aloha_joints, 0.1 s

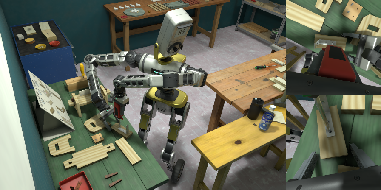R joints 53 75 -82 117 102 -40 -56, 352 -195 839, 12 63 -77, 99 -17 1, 78. L joints 115 -13 -108 82 115 -70 71, 362 -141 993, 7 -3 -100, -29 -96 0, 42. Torso joints 410. Base. Camera 1267 475 1988, -70 -35 -63, -46 89 1
[2.009, -0.219, -1.886, 1.435, 2.001, -1.226, 1.234, 0.38, 0.919, 1.305, -1.439, 2.039, 1.778, -0.696, -0.971, 0.71, 0.410, 0.000, 0.000, 0.000]

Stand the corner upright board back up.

[1.987, -0.226, -1.908, 1.440, 1.983, -1.200, 1.234, 0.29, 0.920, 1.304, -1.437, 2.035, 1.785, -0.700, -0.975, 0.71, 0.409, 0.000, 0.000, 0.000]
